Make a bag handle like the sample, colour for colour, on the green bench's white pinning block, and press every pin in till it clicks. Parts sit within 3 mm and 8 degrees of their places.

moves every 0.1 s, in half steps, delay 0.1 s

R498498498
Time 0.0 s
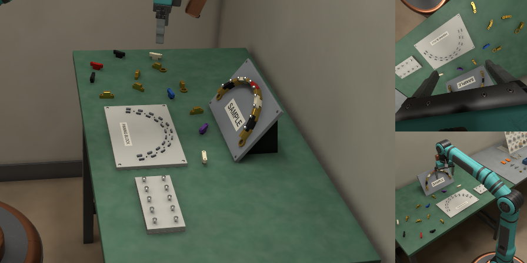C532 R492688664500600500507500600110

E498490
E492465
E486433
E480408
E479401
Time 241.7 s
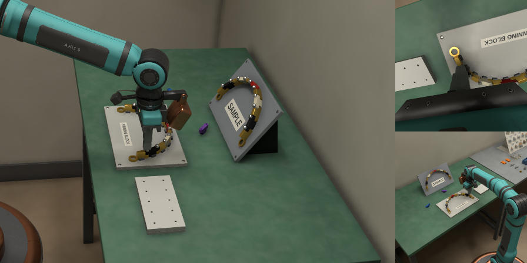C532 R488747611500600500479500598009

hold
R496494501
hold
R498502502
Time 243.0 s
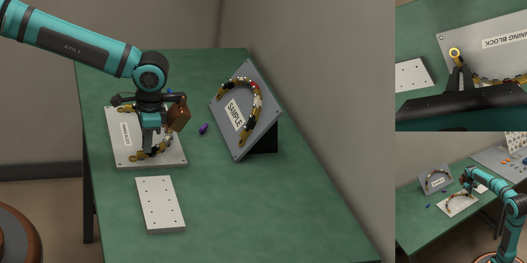C532 R488749611500600500479500598010

R500494500
R500488500
R498486502
R498490502
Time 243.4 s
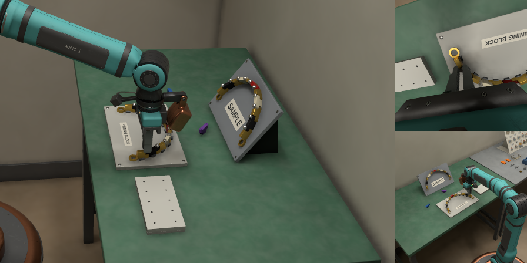C532 R488748611500600500479500598010

R498496502
R498500500
hold
R498498500
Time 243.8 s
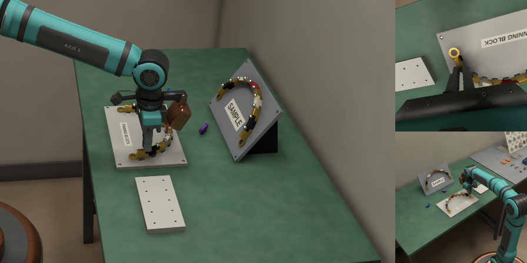C532 R488748612500600499479501598010

hold
hold
R498502500
R498506500
hold
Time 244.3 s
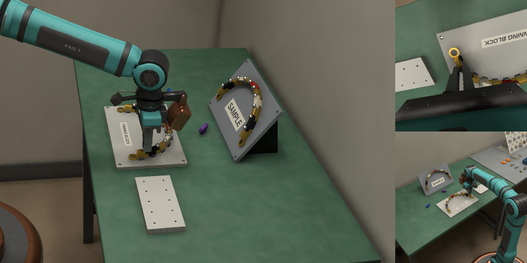C532 R488749611500600500479500598010

R498502500500500500513
hold
hold
hold
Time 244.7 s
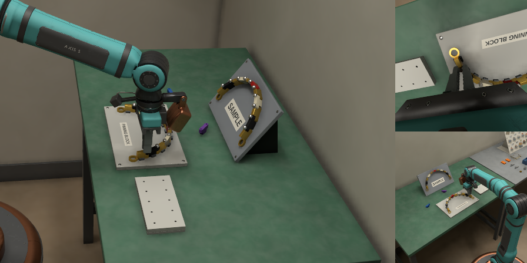C532 R488749611500600500479500598010

hold
hold
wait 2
R498484502
R500470502
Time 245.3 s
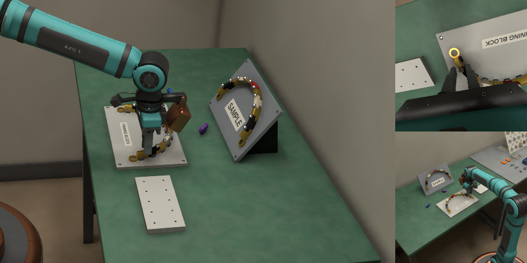C532 R488749611500600500479500598023

R500446510
R499428522500500500540
R500412545500500500540
R500402567500498500540
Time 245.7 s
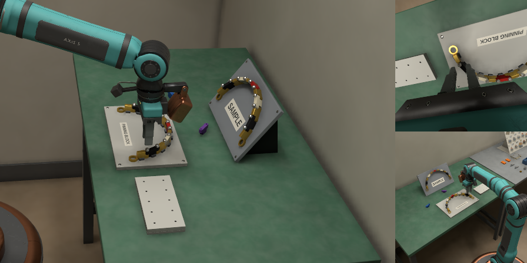C532 R488739615500600499479501598045

R500400586502498500540
R500404594502500500540
R501410597502500500526
R501418595
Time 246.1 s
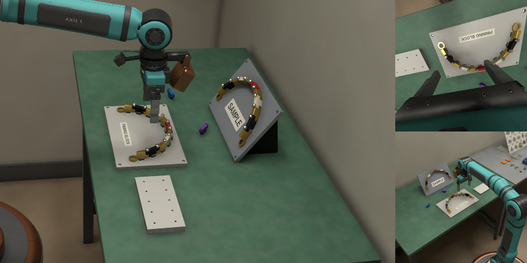C532 R488723629500600500478500598110

R500434580500500500500
R500450562
R499468541
R499480524
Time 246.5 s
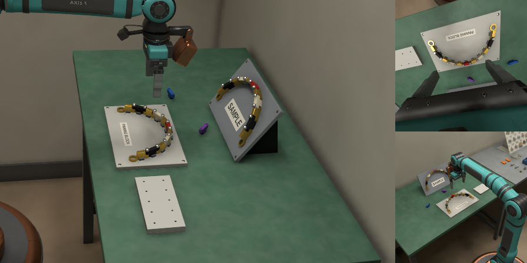C532 R489714641500600499478501598110

hold
R497494503
hold
hold
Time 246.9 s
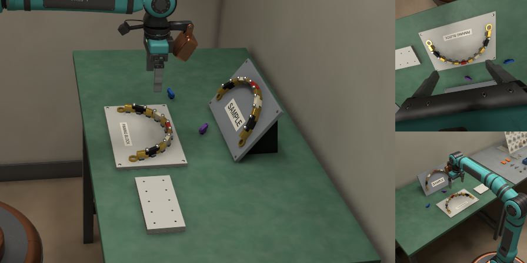C532 R489713642500600500478500598110

hold
hold
hold
hold
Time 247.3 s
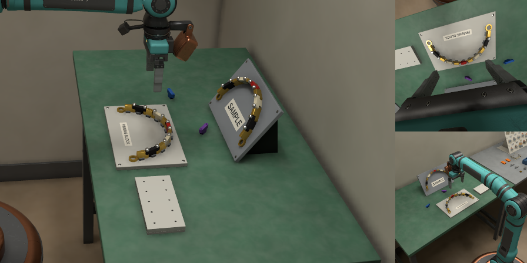C532 R489713642500600500478500598110

hold
hold
hold
hold
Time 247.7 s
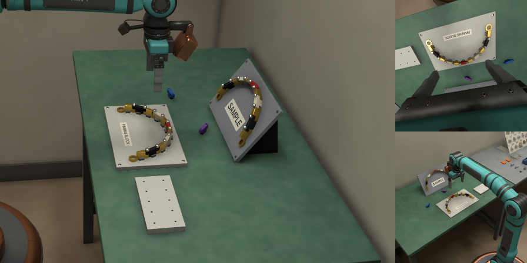C532 R489713642500600500478500598110

done
